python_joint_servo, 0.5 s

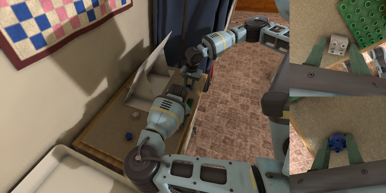R joints 119 37 -109 92 90 -71 -45, 540 -210 31, 0 0 -100, 99 16 0, 31. L joints 98 28 -84 108 72 -92 48, 443 89 35, 0 0 -100, -51 -86 0, 46. Torso joints 393. Base. Camera 224 496 668, 51 -51 -69, -75 -66 -7
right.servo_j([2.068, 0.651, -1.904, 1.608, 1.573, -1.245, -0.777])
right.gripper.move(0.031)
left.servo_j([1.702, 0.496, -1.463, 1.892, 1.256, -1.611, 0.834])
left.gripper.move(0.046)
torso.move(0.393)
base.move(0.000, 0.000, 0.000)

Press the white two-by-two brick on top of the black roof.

right.servo_j([2.067, 0.650, -1.905, 1.607, 1.571, -1.243, -0.776])
right.gripper.move(0.000)
left.servo_j([1.697, 0.496, -1.466, 1.885, 1.251, -1.606, 0.829])
left.gripper.move(0.006)
